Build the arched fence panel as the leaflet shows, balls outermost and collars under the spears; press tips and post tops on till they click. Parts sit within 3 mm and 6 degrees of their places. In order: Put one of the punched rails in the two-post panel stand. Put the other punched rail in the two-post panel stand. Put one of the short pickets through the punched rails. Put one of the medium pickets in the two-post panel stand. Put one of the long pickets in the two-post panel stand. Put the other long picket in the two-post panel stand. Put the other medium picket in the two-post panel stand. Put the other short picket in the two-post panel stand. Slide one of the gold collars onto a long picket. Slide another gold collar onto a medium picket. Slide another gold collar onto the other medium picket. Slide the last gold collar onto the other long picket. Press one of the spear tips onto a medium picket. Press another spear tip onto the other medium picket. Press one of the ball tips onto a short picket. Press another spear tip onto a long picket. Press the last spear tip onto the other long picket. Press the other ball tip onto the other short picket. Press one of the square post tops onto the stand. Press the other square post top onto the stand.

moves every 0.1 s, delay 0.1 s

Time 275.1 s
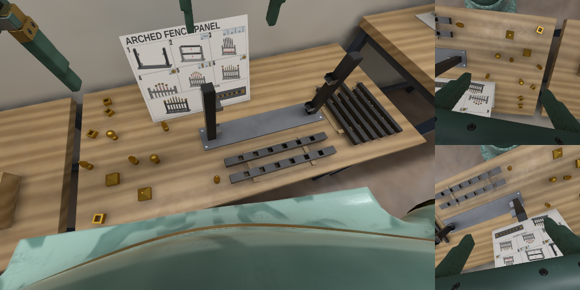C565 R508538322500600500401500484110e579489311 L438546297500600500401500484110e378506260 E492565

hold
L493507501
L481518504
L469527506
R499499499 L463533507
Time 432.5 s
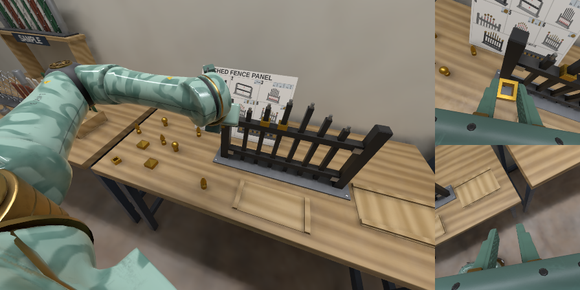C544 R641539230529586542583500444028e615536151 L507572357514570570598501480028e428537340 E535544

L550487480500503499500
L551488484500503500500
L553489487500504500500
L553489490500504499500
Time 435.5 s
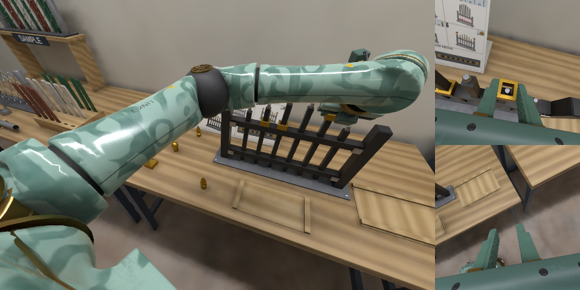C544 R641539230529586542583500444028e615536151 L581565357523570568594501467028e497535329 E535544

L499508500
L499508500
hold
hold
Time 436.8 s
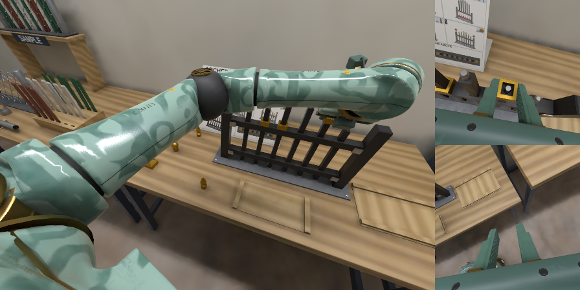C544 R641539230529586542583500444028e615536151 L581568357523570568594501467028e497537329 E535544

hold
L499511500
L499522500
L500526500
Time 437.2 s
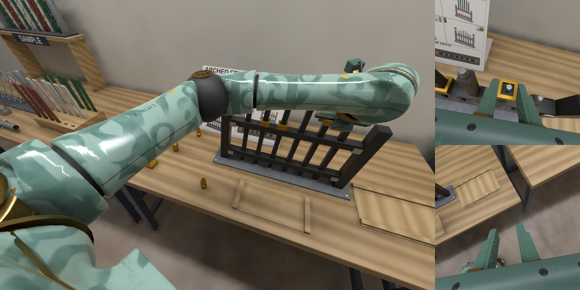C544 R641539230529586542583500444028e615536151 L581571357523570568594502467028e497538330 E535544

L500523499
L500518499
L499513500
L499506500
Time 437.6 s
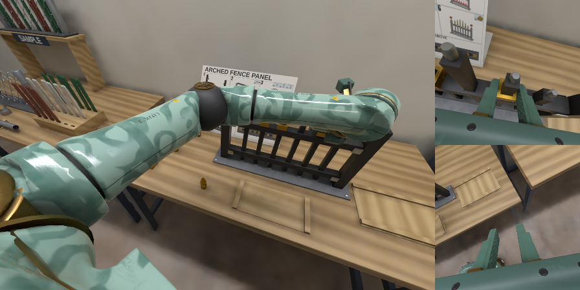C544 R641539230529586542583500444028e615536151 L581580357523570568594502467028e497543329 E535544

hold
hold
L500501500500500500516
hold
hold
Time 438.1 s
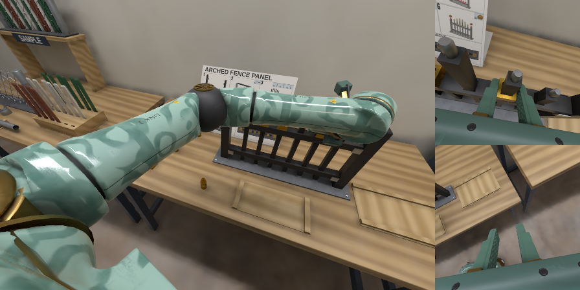C544 R641539230529586542583500444028e615536151 L581581357523570568594501467033e497544330 E535544

hold
hold
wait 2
L494493484500500500503
L486487470500499500500
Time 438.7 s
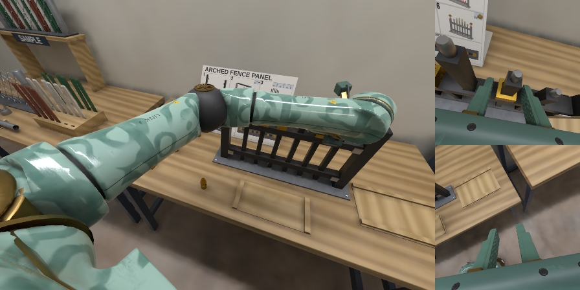C544 R641539230529586542583500444028e615536151 L581581357523570568594501467044e497544329 E535544

L474487468499497499500
L462493475499494500500
L452503491498491500500
L446510504498489500500
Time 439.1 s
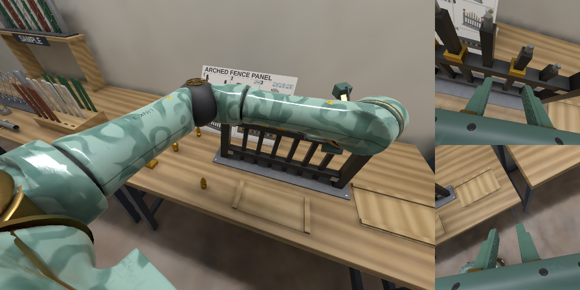C544 R641539230529586542583500444028e615536151 L571577345521570568595500470047e492542333 E535544

L443514510497488500500
L443515511497488500500
L443515511497488500500
L442515511497488500500
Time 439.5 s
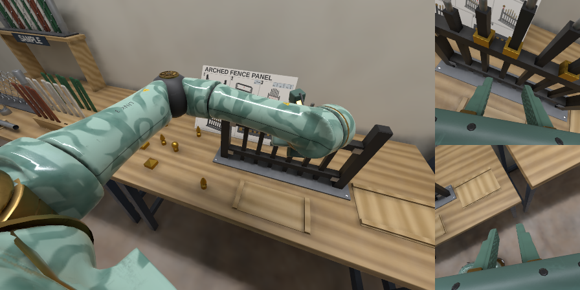C544 R641539230529586542583500444028e615536151 L548582347512572568599498485047e476542340 E535544

L442515510497488500500
L442515510497487501500
L443515511497487500500
L443515511497488500500
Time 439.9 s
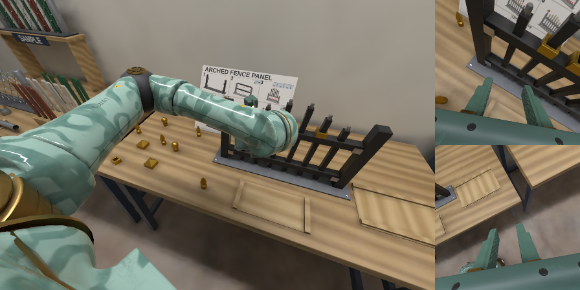C544 R641539230529586542583500444028e615536151 L524589351501575567600497502047e458541343 E535544

L443515510497488500500
L442515510497488500500
L443514510497488500500
L443514510498488500500
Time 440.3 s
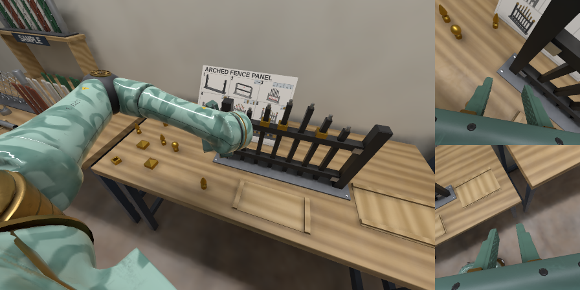C544 R641539230529586542583500444028e615536151 L501595355491577563598496519047e437543342 E535544

L444515509498488500500
L444515509497488500500
L444514510497489500500
L444514510498489499500
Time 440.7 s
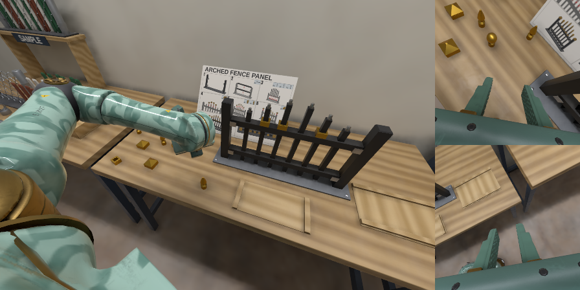C544 R641539230529586542583500444028e615536151 L477601359481580558593496535047e417544335 E535544

L444514509498489499500
L444514509497488500500
L445514509497488500500
L445514509498489499500
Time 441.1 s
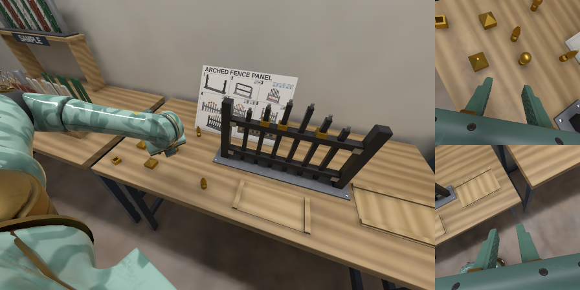C544 R641539230529586542583500444028e615536151 L453607363473582551586497550047e400543323 E535544

L445513508498489499500
L445513508498489499500
L445514509497489499500
L445514509497489499500
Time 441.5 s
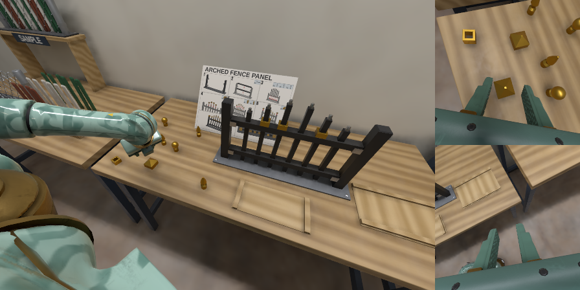C544 R641539230529586542583500444028e615536151 L430613366466584543577498564047e389539312 E535544

L445513508498489500500
L447513508498489500500
L452512508498490499500
L459510506498491499500
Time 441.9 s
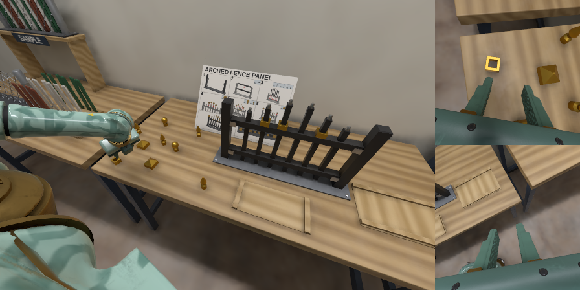C544 R641539230529586542583500444028e615536151 L407619369461586534565500576047e385536306 E535544

L475506503
hold
hold
hold
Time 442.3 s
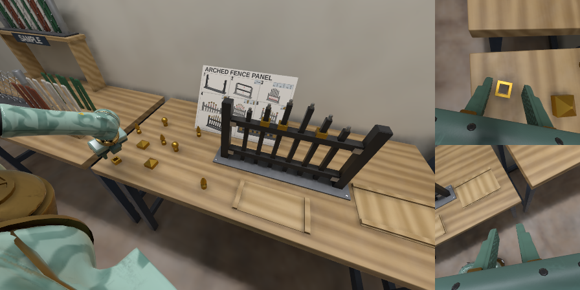C544 R641538230529586542583500444028e616536151 L395623371459587529559501581047e385536305 E535544

L500499500
hold
L500506499
L499518498
L500525498
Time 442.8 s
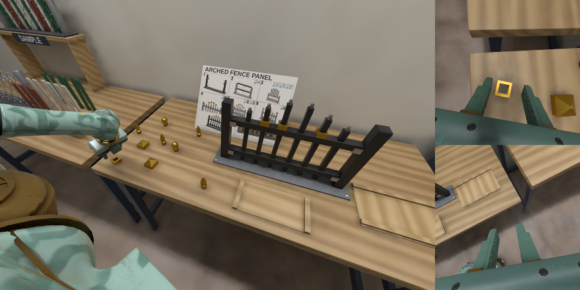C544 R641539230529586542583500444028e615536151 L396623371459587529559501581047e385536305 E535544

L501526498
L501520498
L500509499
hold
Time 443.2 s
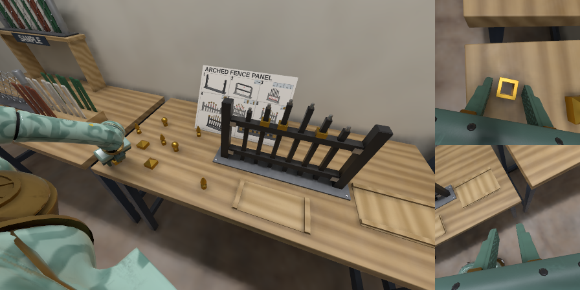C544 R641539230529586542583500444028e615536151 L396633370459587529559501581047e387539309 E535544

L500501500
hold
L500501500500500500460
L500501500500500500460
L500501500500500499464
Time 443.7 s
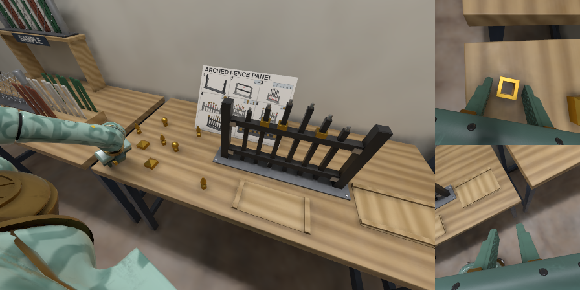C544 R641539230529586542583500444028e615536151 L396634370459586529559501581036e387539309 E535544

hold
L499493500
L499479500
L500467500e490494485
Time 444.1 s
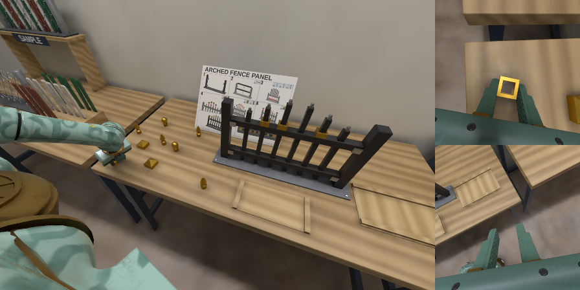C544 R641539230529586542583500444028e615536151 L396633370459587529559501581028e387538309 E535544

L500464500e490495484
L499472500
L499486500
hold
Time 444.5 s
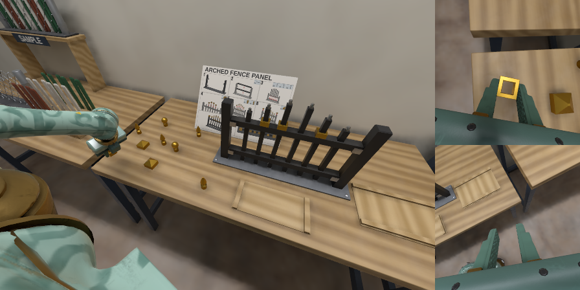C544 R641539230529586542583500444028e615536151 L396620370460587529559500581028e383536303 E535544

hold
hold
L516493498500503500500
L534486496500507500500
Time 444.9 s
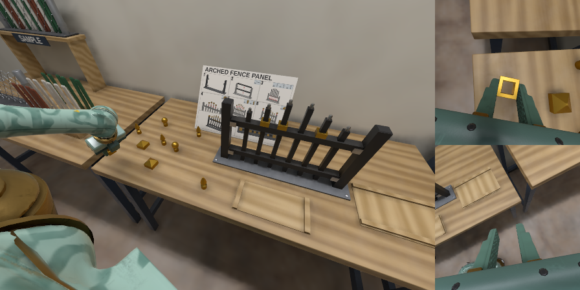C544 R641539230529586542583500444028e615536151 L396619370460587529559501581028e383536302 E535544

L547481495500510501500
L552480494500511500500
L554480494500512500500
L554480494500512500500
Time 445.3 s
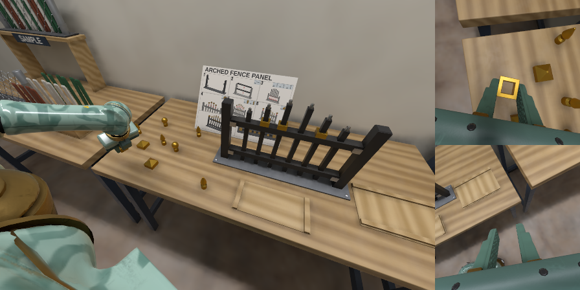C544 R641539230529586542583500444028e615536151 L414612369463587534569501572028e385536305 E535544

L554479494500512500500
L555479494500512500500
L554479494499512500500
L554479494499512500500
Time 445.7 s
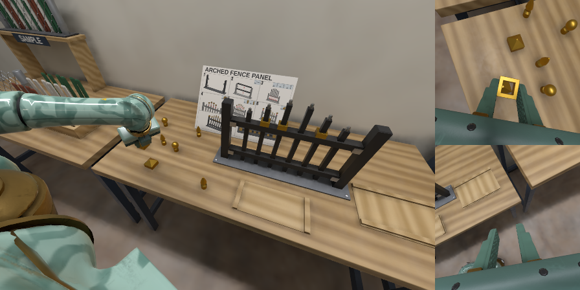C544 R641539230529586542583500444028e615536151 L437604366470586540581501559028e390539314 E535544

L555479494500512500500e529504529
L555479494500511500500
L554479494500511500500
L554480494500512500500
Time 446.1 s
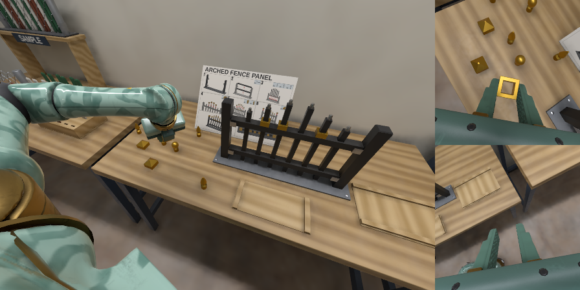C544 R641539230529586542583500444028e615536151 L460594364477587544590501544028e402540326 E535544

L554479494500512500500
L555478493500512500500
L555479493500512499500
L555479493500512499500
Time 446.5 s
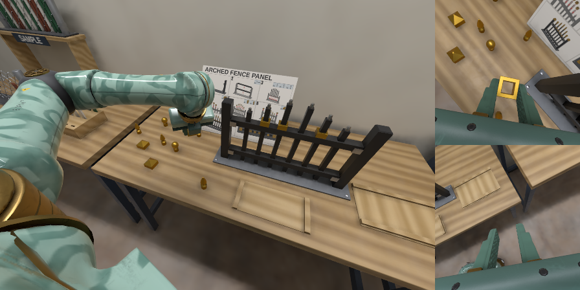C544 R641539230529586542583500444028e615536151 L483586362485587548596502528028e420539336 E535544

L554479493500512499500
L554478493500512500500
L554478493500512500500
L555478493501512499500
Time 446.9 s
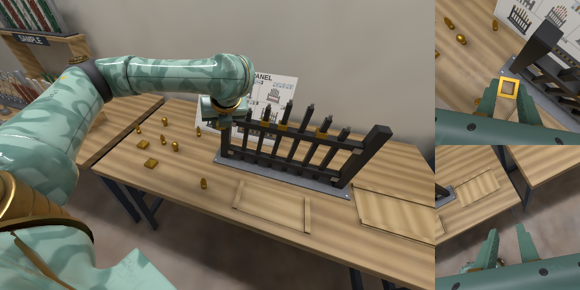C544 R641539230529586542583500444028e615536151 L507577360493587549599502511028e439535342 E535544

L555479492501513499500
L554479492500513499500
L554479493500512499500
L554479493500512499500
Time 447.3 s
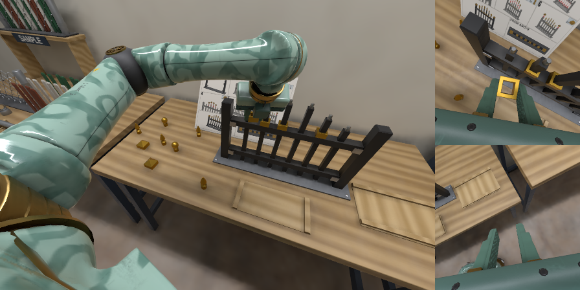C544 R641539230529586542583500444028e615536151 L530568357502587550600502493028e459531343 E535544

L554478493501512499500
L553479493501512499500
L549481494501511499500
L541484495500510499500
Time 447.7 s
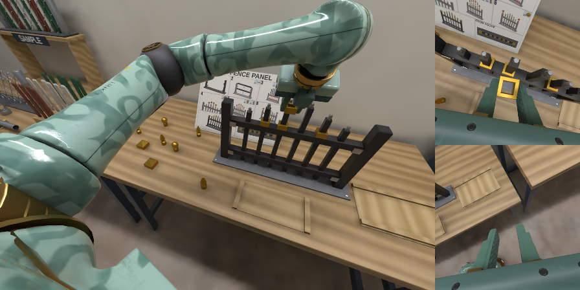C544 R641539230529586542583500444028e615536151 L553559355510587548597502476028e478529339 E535544

L524490497
hold
hold
L499500501500500499500
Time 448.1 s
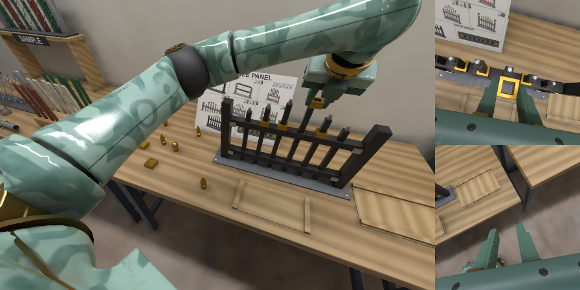C544 R641539230529586542583500444028e615536151 L565555353515587547595502467028e488528334 E535544

hold
hold
L503499510501500500500
L507500519
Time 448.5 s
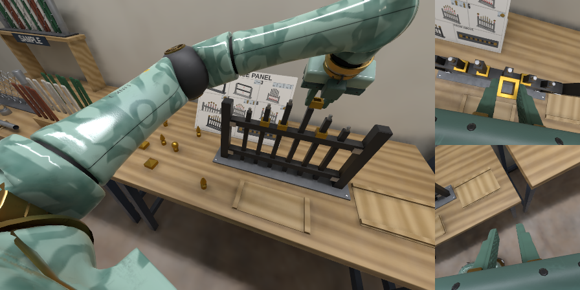C544 R641539230529586542583500444028e615536151 L565555353515587547595501467028e488529335 E535544

L507502519
L504504512
L501508505501501500500
L500512502
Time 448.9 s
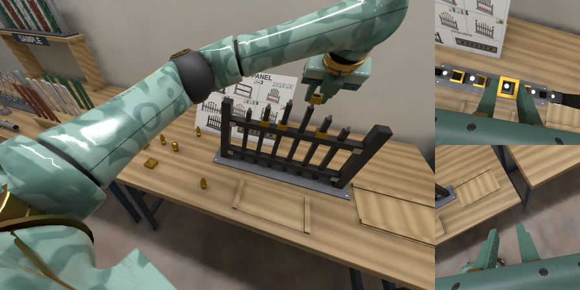C544 R641539230529586542583500444028e615536151 L567556360515587548595501467028e490530333 E535544

L500509500
hold
hold
hold
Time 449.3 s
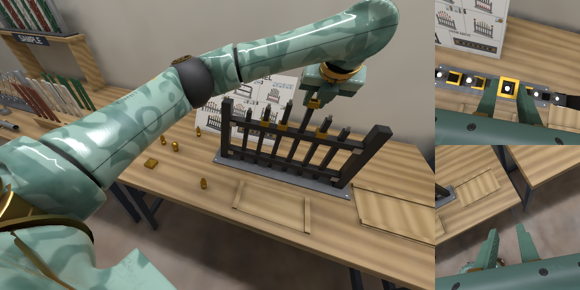C544 R641539230529586542583500444028e615536151 L567560361515586548594502467028e490533334 E535544

hold
hold
L499505500
L499510500
L499509500
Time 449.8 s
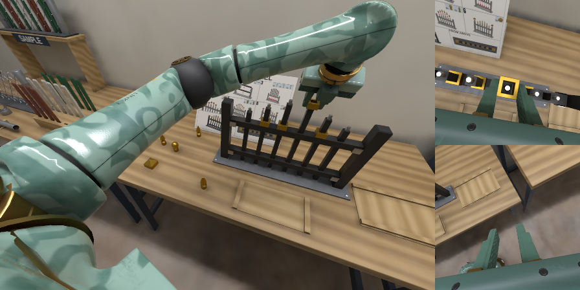C544 R641539230529586542583500444028e615536151 L567561361515586548594502467028e490533334 E535544

hold
hold
hold
hold
L500514500
